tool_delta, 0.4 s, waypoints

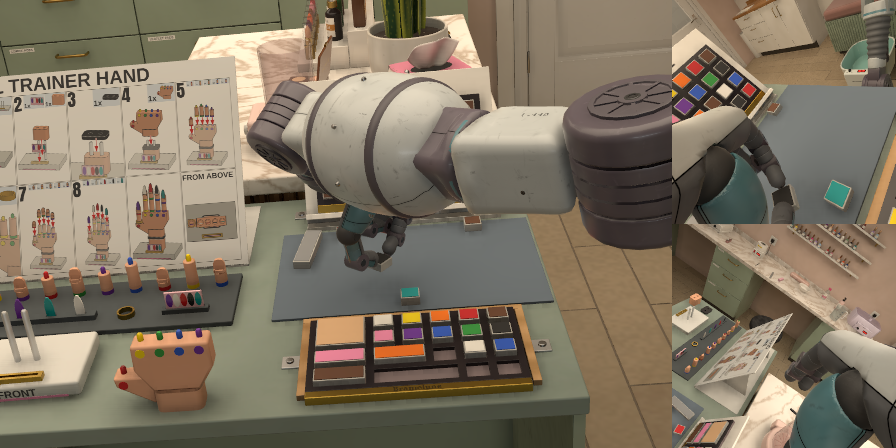R 40 162 1406, 0 100 0, -100 0 -2, 119, tips 21 -14 152, 30 130 154, 6 130 155. L -3 621 1122, 0 100 -1, -60 -1 -80, 8, tips 24 -36 134, 26 -75 135, 9 -54 83. Camera 628, -4 45 89, 100 10 0

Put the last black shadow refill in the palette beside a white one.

R500500500500500500500 L644577503502501451492t500497499i500503499m500500500
